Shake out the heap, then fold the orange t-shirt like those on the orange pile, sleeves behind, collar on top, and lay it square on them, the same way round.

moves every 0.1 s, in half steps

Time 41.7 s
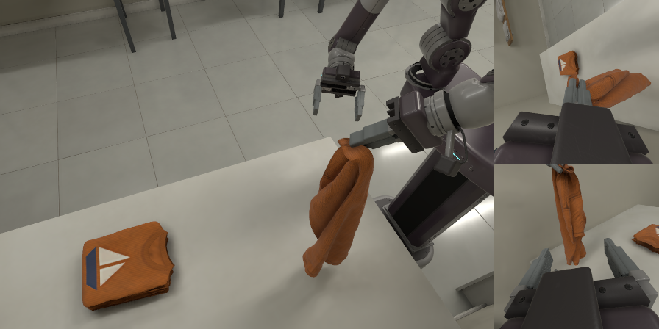C555 R557643388482517403402500518094e597571445 L549615343432571519570570490004e653554351

hold
hold
hold
hold
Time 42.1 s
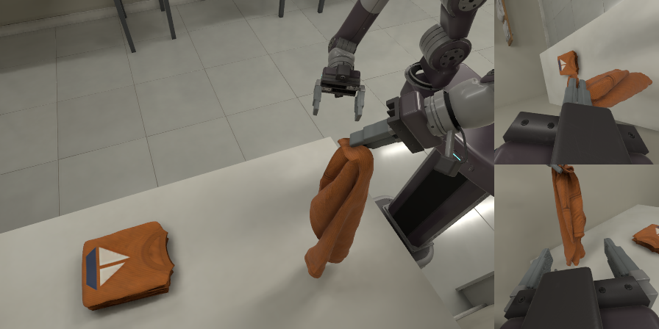C555 R557643388482517403402500518094e597571445 L549615343432571519570570490004e653554351

hold
R500496497500498500489 L504498501497504500500
R489490488497488500500 L509498502497516500500
R479486478497476500486 L512498505496528502500
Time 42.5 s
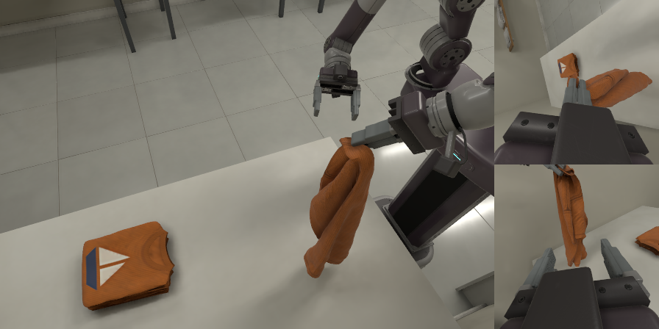C555 R555642386489516402401500511072e595572445 L551615343433571524569570483004e653554350

R473484476497472500500 L513498506495534503500
R473484476494472500490 L514498505496534502500
R475484474494470500500 L516496506496536502500
R475482474494470500489 L516496506496536502500
